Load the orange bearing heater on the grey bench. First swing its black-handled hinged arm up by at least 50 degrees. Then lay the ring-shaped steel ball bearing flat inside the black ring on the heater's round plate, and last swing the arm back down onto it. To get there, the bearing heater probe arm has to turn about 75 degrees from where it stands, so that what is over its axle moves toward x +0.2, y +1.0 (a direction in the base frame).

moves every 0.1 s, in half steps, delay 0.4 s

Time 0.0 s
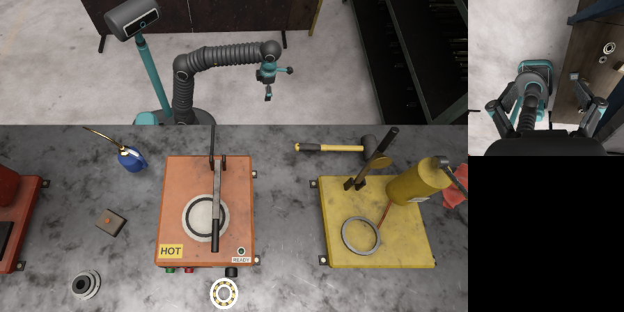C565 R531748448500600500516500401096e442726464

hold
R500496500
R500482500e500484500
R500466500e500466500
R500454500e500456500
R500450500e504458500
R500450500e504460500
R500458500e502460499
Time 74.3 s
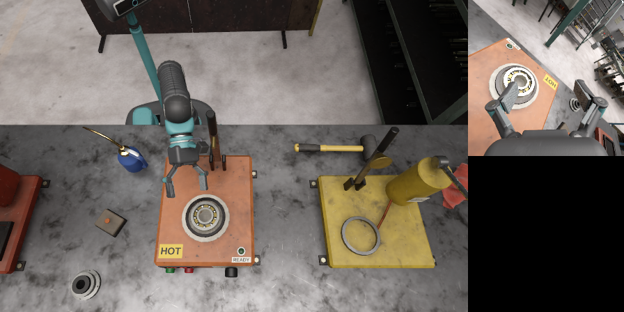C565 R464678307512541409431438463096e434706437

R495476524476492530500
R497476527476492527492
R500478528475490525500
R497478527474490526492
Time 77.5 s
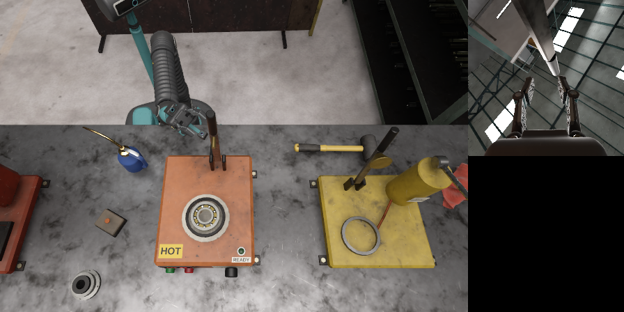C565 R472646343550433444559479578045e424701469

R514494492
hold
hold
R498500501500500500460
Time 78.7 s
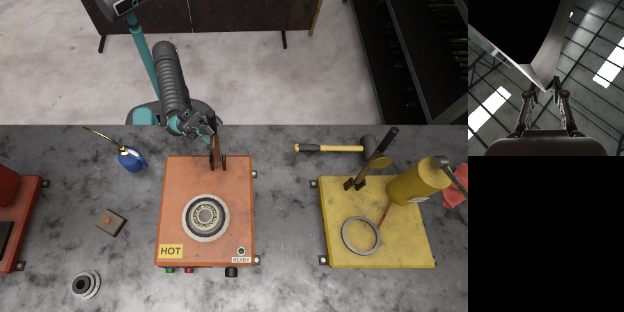C565 R482642338554429454562497578022e427702456

hold
R500500491504500500500
R501502481510500501500
R500504463519500501500
R499506450526500501500
R500512438532500500500
R499516434534500499500
R500522431537500500500
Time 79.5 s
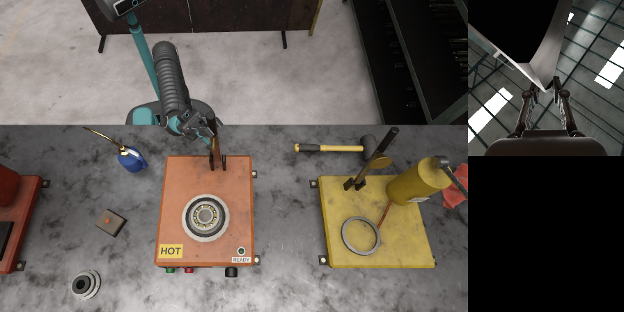C565 R482642336554431452562495578022e428702456

R500528431537500500500
R500532436537500500500
R501536437537500500500
R500538443535500501500
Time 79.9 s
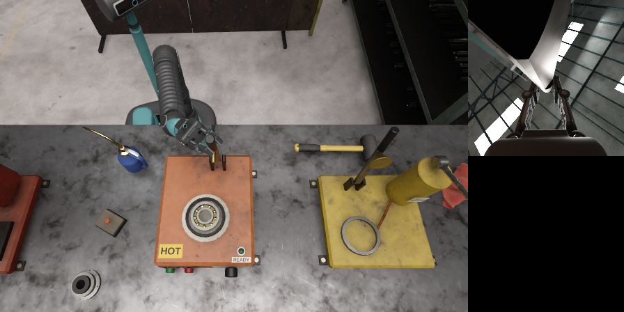C565 R482644324554444438562477575022e429703451

R500540447535500501500
R499544450535500501500
R500548452535500501500
R500552454535500501500
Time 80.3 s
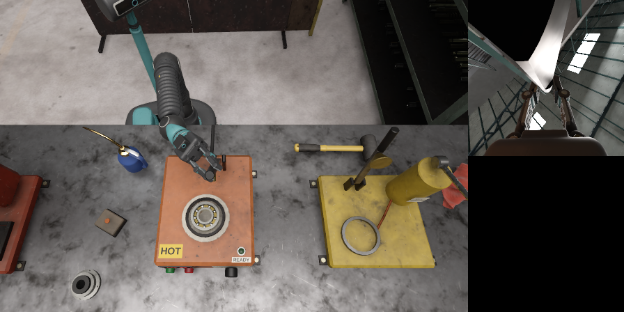C565 R482651310554463425562457566022e430704442

R501554458535500501500
R501558461535500501500
R501562465535498501500
R498564469537498500500
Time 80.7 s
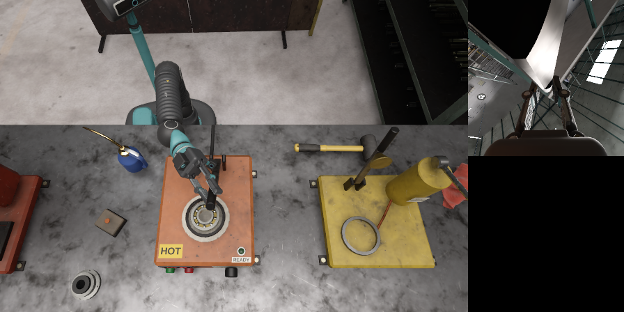C565 R482660299554484417562441552022e432707434

R499566473537500500500
R500564479535500501500
R500564484534500499500
R500556488530498499500
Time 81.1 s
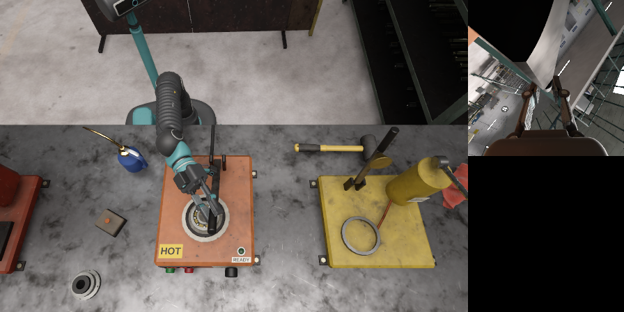C565 R482673290554507416562429534022e433711424

R501544493523498501500
R500532496516498500500
R501522497509500500500
R499510498504500500500
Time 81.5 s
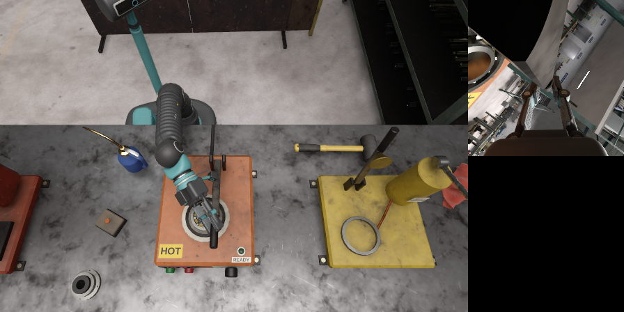C565 R482687285554530421562422512022e435716415

R499504498500500500518
R499502498500500500500
hold
hold
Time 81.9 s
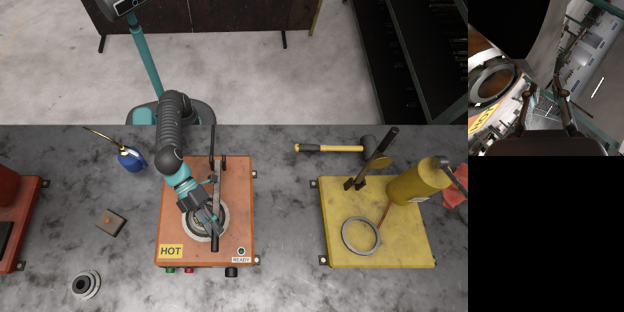C565 R482695284554541426562421501022e435719410

hold
hold
hold
hold
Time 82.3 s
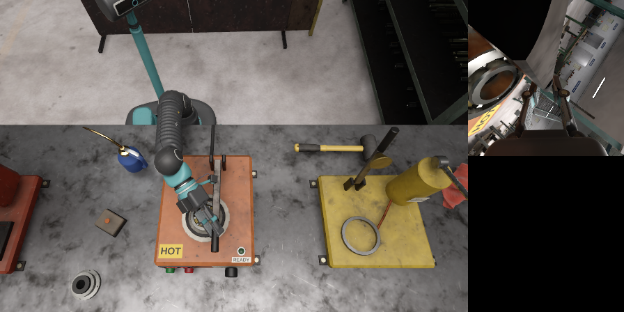C565 R482695284554541426561421501022e435719410

R501498502
hold
R503498501
R503498501
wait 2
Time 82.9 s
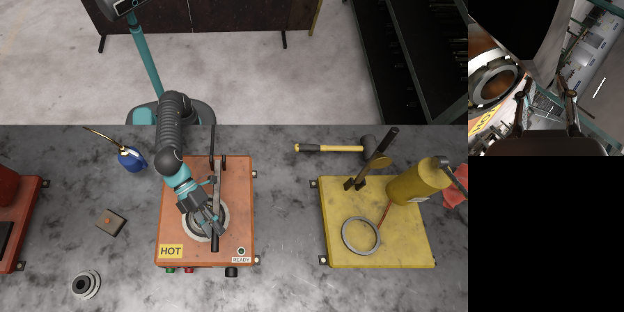C565 R482695284554541426562421501040e435719410

R494494506
R487488510500500500503
R473478517
R463470523500500500517
R452456536
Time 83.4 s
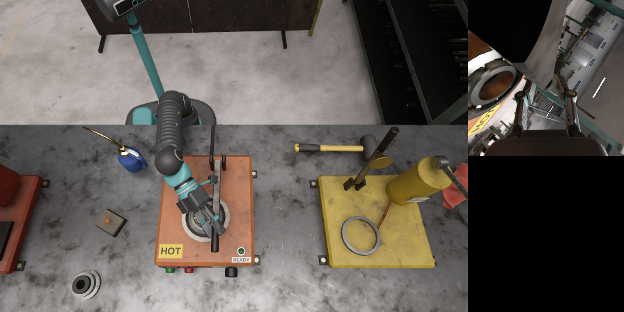C565 R482695284554541426562421501040e435719410

R450448546500500500538
R449446552
R452446553500498500529
R458452547
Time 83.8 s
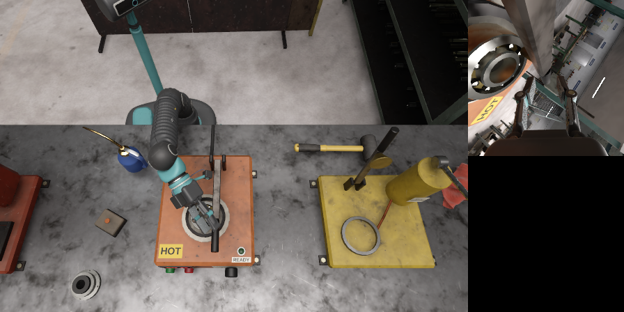C565 R477691288554541426561421501040e433717412

R466462538500500500510
R475474525
R487484517
R495494507
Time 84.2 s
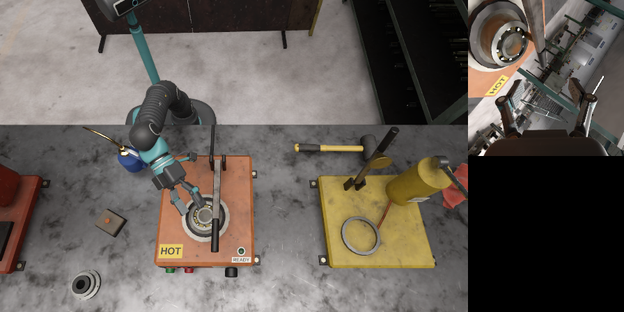C565 R466680298554541427561421501086e429713418

hold
hold
hold
hold
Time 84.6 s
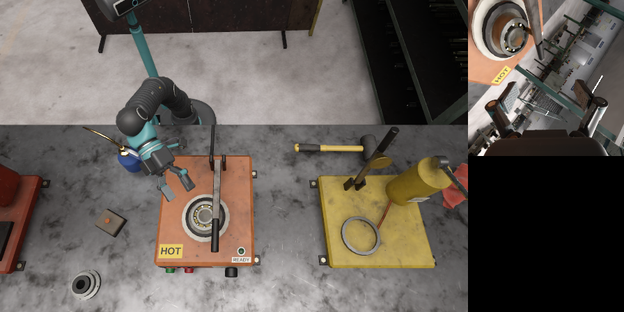C565 R461674304554541427561421501096e426712421

R499500498
hold
R497500499
hold
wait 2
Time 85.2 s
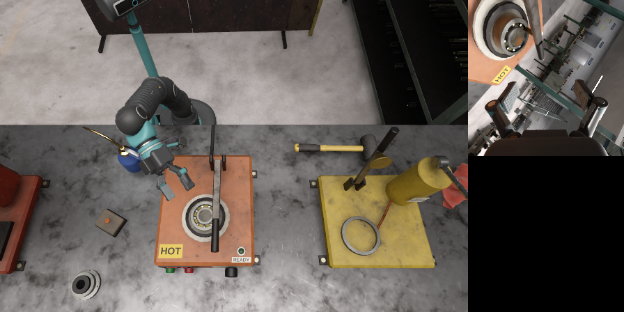C565 R460673304554541427561421501096e426712420

hold
hold
hold
hold
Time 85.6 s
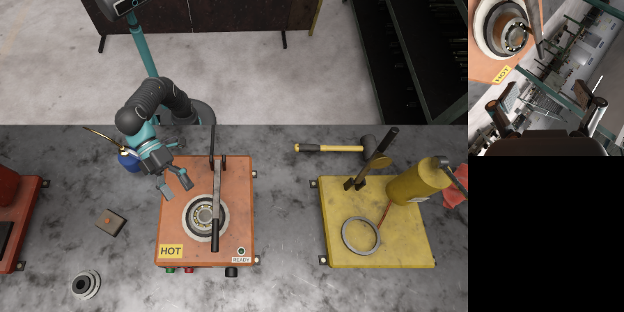C565 R460673304554541427561421501096e426712421

hold
hold
hold
hold
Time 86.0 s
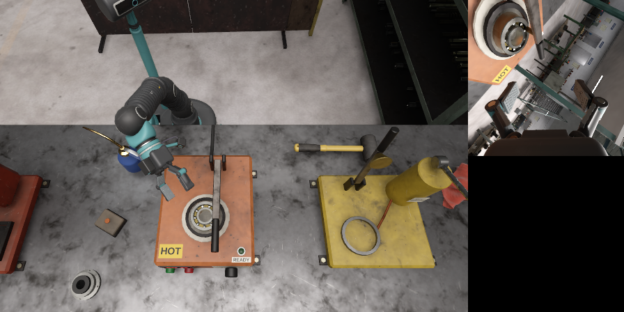C565 R460673304554541427561421501096e426712421

hold
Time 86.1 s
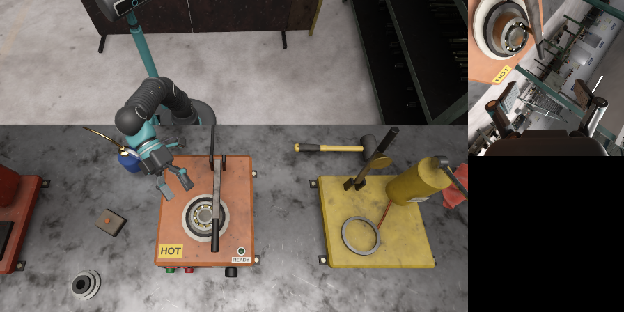C565 R460673304554541427561421501096e426712421

hold
hold
hold
hold
hold
R500500500
done
